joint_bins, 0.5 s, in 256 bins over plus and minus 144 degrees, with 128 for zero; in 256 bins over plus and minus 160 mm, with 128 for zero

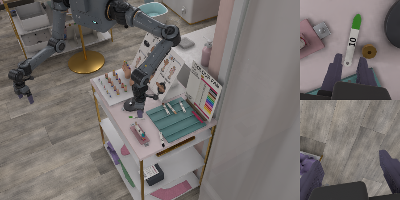R joints 16 1 3 76 -9 -92 5, 526 -261 697, 0 0 -100, 0 -100 0, 94. L joints 80 87 -103 101 -67 -5 36, 343 538 823, 0 -1 -100, -92 -39 1, 27. Torso joints 476. Base. Camera 1297 1164 2097, -60 -36 -71, -51 86 0

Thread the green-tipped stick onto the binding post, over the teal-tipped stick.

128 128 128 128 128 128 128 255 126 128 127 126 131 128 125 73 128 128 128 128
